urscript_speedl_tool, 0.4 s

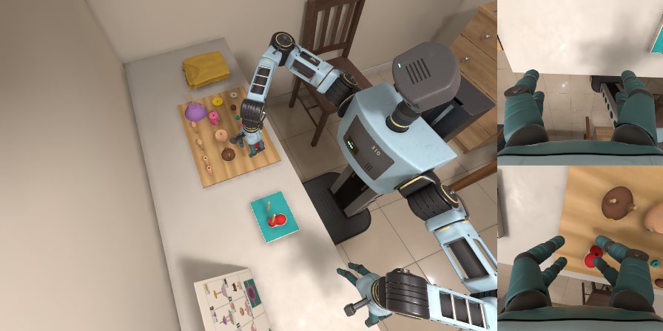R -10 839 514, -4 100 -4, -60 0 80, 42, tips 19 -29 131, 19 29 131, -19 29 131, -19 -29 131. L 283 734 -8, 0 100 0, -39 0 92, 112, tips 19 66 131, 19 -66 131, -19 -66 131, -19 66 131. Base. Camera 945, -2 89 46, 100 2 0

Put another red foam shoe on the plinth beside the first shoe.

speedl(in_tool([-0.047, 0.063, 0.077, -0.01, -0.01, -0.08]), a=5) # right
rq_move(159) # right
set_thumb([0.000, 0.000, 0.000]) # right
set_index([0.000, 0.000, 0.000]) # right
set_middle([0.000, 0.000, 0.000]) # right
set_ring([0.000, 0.000, 0.000]) # right
speedl(in_tool([0.000, 0.001, 0.000, 0.00, 0.00, 0.00]), a=5) # left
rq_move(0) # left
set_thumb([0.000, 0.000, 0.000]) # left
set_index([0.000, 0.000, 0.000]) # left
set_middle([0.000, 0.000, 0.000]) # left
set_ring([0.000, 0.000, 0.000]) # left
set_base([0.000, 0.000, 0.000])
